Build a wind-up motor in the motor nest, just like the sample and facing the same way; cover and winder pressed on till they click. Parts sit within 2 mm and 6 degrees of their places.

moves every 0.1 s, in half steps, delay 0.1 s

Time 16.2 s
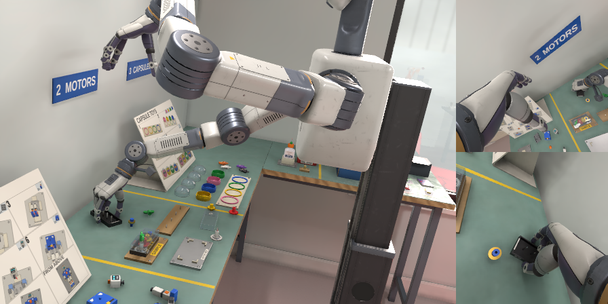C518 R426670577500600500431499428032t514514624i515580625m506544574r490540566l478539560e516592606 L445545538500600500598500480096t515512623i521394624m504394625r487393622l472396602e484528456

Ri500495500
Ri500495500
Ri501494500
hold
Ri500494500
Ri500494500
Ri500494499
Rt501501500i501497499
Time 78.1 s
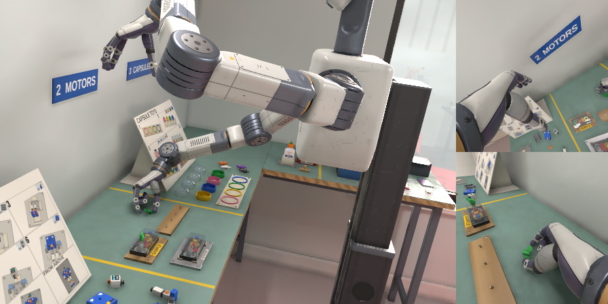C518 R454670598522583448410496456021t516521624i515572625m506543574r490540566l479539559e538601640 L445545537500600500598500480096t515512623i521394624m504394625r487393622l472396602e484528456

Rt500505500
Rt500505500i500496500
Rt500505500i500501500
Rt500505500i500501500
Rt500505500
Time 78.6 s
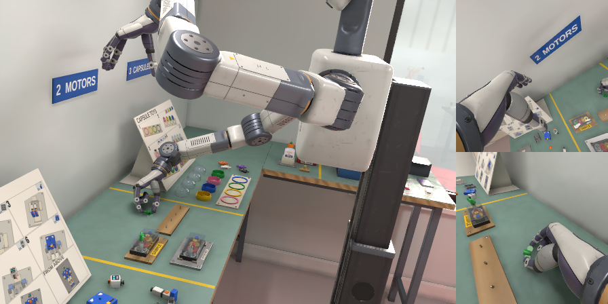C518 R454670598522583448410497456015t515527625i515570625m506543574r490540566l479539559e539601640 L445545538500600500598500480096t515512623i521394624m504394625r487393622l472396602e484528456

Rt500505500
Rt500505500
Rt499506500
Rt499506499
Rt499503499i500498500
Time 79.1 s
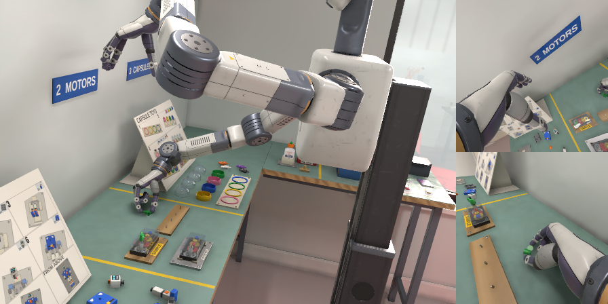C518 R454670598522583448410497456011t516531625i515571625m506543574r490540566l479539559e539601640 L445545538500600500598500480096t515512623i521394624m504394625r487393622l472396602e484528456

Rt500507498i501493499m500500498r500500498l500500499
Rt500506498m500500497r500500497l501500497
Ri501494499m500500497r500500497
Rt500506498m500500497r500500497l500500498
Rm500500497r500501498l500501498
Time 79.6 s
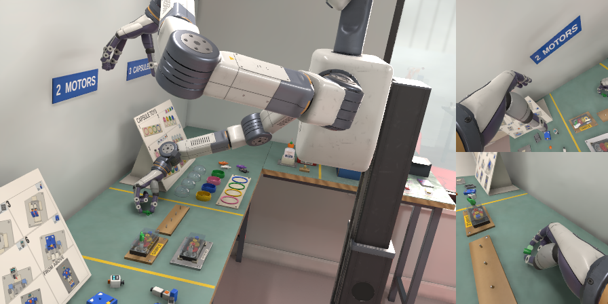C518 R454670598522583448410496456010t515532625i515571626m506544570r490540562l479539556e539601640 L445545538500600500598500480096t515512623i521394624m504394625r487393622l472396602e484528456

hold
R500490500
R501466498502498501500e509484529
R507440492506496505500e519476545
R514424478512494513500e531474556
R524426463516490522500e535474554
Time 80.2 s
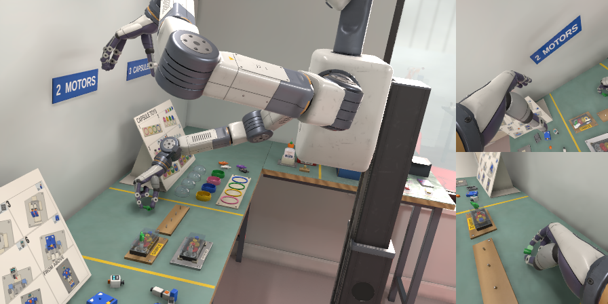C518 R455661597520585451411495455010t515532625i515571626m506544568r490541561l479540555e542597649 L444545538500600500598500480096t515512623i521394624m504394625r487393622l472396602e484528456

R531444455520486526500
R531462453522486527500
R532474451522486527500
R534482452520484528500t502506499i500495499r500501499
R534488452520484528500
